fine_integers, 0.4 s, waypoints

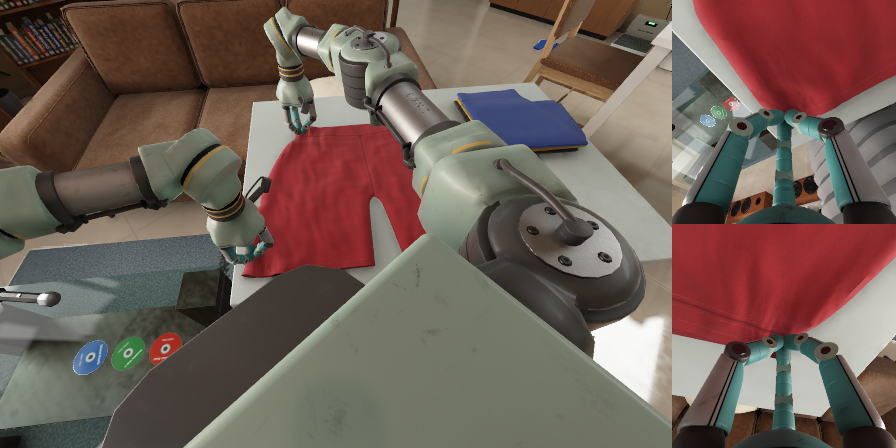R 636 -418 38, -1 0 -100, 76 65 -1, 0, tips 0 -9 147, 7 3 147, -7 3 147. L 376 -100 46, 1 0 -100, -64 -77 -1, 2, tips 0 10 147, 8 -4 147, -7 -4 147. Base. Head -41 56. Camera 66 -63 531, 42 -36 -83, -66 -75 -1
63585,-41800,3766,-13152,-28453,45,0,0,-882,14680,663,334,14660,-667,331,14668,37605,-10017,4627,-29499,10634,-60,176,0,986,14728,763,-391,14722,-720,-395,14744,0,0,0,-7218,9780

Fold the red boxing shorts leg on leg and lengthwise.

63792,-41310,3853,-13432,-28331,19,6053,0,-3805,14719,3363,1934,14660,-3367,1931,14667,38023,-9698,4515,-29498,10635,-56,5959,0,3760,14652,3263,-1891,14622,-3320,-1895,14644,2,13,1,-7215,9780
